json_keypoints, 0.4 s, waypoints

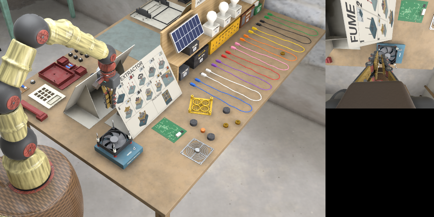R 510 10 1033, -1 0 -100, 9 -100 0, 10. Base. Camera -408 -994 2323, 56 43 -70, 61 -79 0
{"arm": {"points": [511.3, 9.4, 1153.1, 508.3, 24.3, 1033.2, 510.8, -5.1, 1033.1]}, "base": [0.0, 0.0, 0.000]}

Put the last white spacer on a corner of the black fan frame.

{"arm": {"points": [507.3, 12.1, 1063.8, 506.2, 22.1, 943.9, 507.9, 2.2, 943.8]}}
